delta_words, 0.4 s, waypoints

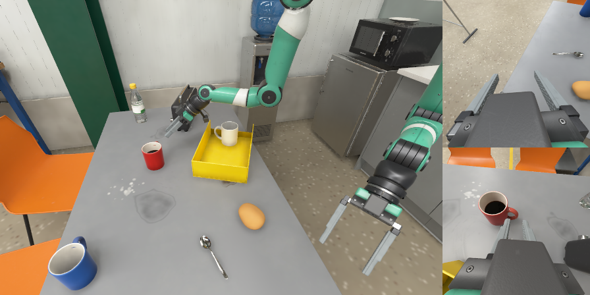R -227 505 771, -71 69 -9, -15 -3 99, 27. L 263 457 229, -53 68 -51, -69 0 73, 80. Base. Camera 626, 0 61 80, 100 0 0

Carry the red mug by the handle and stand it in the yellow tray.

R left 60 down 74 near 7 tipnear 1 ccw 1 tipright 3 L down 1 B500500500
